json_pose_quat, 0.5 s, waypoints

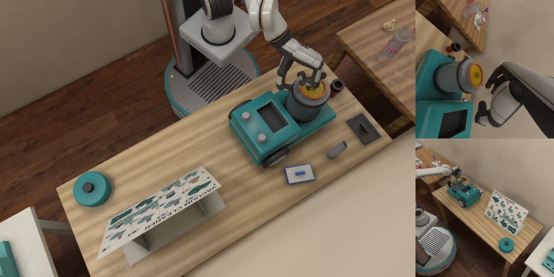R 587 -165 272, 41 -39 -82, 71 70 2, 27, tips 23 33 155, 23 100 157, 9 62 105, -14 57 93, -30 55 84. Base. Camera 715 -697 1133, -26 22 -94, 73 69 -4
{"arm": {"position": [0.587, -0.165, 0.272], "rotation": [0.278, 0.371, 0.880, -0.106], "gripper": 0.027, "thumb": [0.023, 0.033, 0.155], "index": [0.023, 0.100, 0.157], "middle": [0.009, 0.062, 0.105], "ring": [-0.014, 0.057, 0.093], "little": [-0.030, 0.055, 0.084]}, "base": [0.000, 0.000, 0.000]}

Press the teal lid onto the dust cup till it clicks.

{"arm": {"position": [0.499, -0.343, 0.234], "rotation": [0.269, 0.494, 0.812, -0.155], "gripper": 0.029, "thumb": [0.023, 0.032, 0.155], "index": [0.023, 0.101, 0.157], "ring": [-0.014, 0.056, 0.093], "little": [-0.030, 0.056, 0.085]}}
